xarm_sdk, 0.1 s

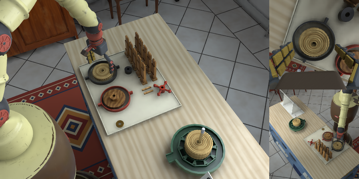R 547 240 67, 0 0 -100, 24 -97 0, 122. Base. Camera 127 -645 1163, 34 48 -81, 78 -62 -5
arm.set_servo_cartesian([547.4, 239.6, 67.0, 179.9, 0.2, 14.1])
arm.set_gripper_position(787)
base.move(0.0, 0.0, 0.0)

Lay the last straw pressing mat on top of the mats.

arm.set_servo_cartesian([547.4, 240.2, 62.5, 179.9, 0.1, 14.1])
base.move(0.2, 0.1, 0.0)
